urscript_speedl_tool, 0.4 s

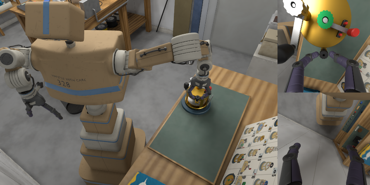R -484 714 543, 0 100 0, 99 0 -16, 126, tips 0 -74 146, 0 74 147. L 243 833 706, 0 100 0, 98 0 -20, 27, tips 0 23 145, 0 -21 146. Base. Camera 999, -6 74 67, 100 8 0

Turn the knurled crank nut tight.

speedl(in_tool([0.000, 0.000, 0.000, 0.00, 0.00, 0.00]), a=5) # right
rq_move(0) # right
set_thumb([0.000, 0.000, 0.000]) # right
set_index([0.000, 0.000, 0.000]) # right
speedl(in_tool([0.001, 0.000, -0.061, 0.00, 0.00, 0.00]), a=5) # left
rq_move(193) # left
set_thumb([0.000, 0.002, 0.003]) # left
set_index([0.000, -0.005, 0.000]) # left
set_base([0.000, 0.000, 0.000])
